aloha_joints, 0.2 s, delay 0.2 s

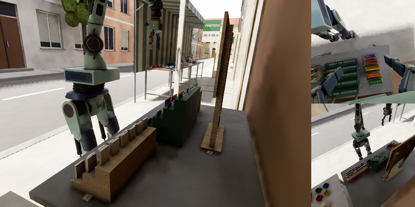R joints -34 7 18 103 -2 70 51, 290 323 435, 0 0 -100, -4 100 0, 137. Torso joints 433. Base. Camera 763 -888 422, -33 90 -29, 93 36 4
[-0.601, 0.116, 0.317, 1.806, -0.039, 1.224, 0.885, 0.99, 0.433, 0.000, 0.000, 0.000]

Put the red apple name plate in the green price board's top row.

[-0.572, 0.217, 0.330, 1.810, -0.077, 1.128, 0.583, 0.55, 0.433, 0.000, 0.000, 0.000]
